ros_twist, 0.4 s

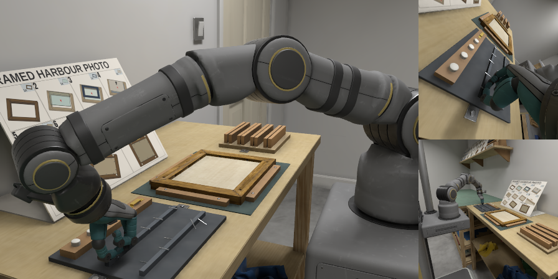R 435 284 14, 0 0 -100, -20 -98 0, 0, tips 15 33 90, 16 44 91, 5 36 56. Base. Camera 88 725 352, 39 -88 -27, -91 -40 0

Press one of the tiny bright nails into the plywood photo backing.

twist: {linear: {x: 0.002, y: -0.007, z: 0.040}, angular: {x: 0.00, y: 0.00, z: 0.00}}
gripper: {position: 0.000}
thumb: {thumb_x: 0.000, thumb_y: 0.000, thumb_z: 0.000}
index: {index_x: 0.000, index_y: 0.000, index_z: 0.000}
middle: {middle_x: 0.000, middle_y: 0.003, middle_z: -0.004}
cmd_vel: {linear: {x: 0.000, y: 0.000}, angular: {z: 0.000}}
